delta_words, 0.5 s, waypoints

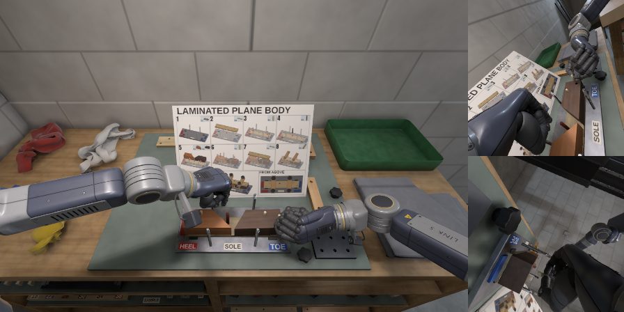R 111 528 288, -74 30 60, -63 -1 -78, 0, tips 18 35 106, 19 53 108, 6 44 67, -10 42 60, -21 40 55. L -30 501 315, 16 99 7, -78 16 -61, 0, tips 21 -44 80, 17 -48 125, 6 -43 74, -10 -41 66, -22 -39 60. Base. Head 0 46. Camera 645, 0 72 69, 100 0 0

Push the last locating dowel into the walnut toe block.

R down 8 ccw 1t500502499i500497498m500500500r500500500l500500500 L right 0 tipaway 0t501500501i500500500m500500500r500500500l500500500 B500500500
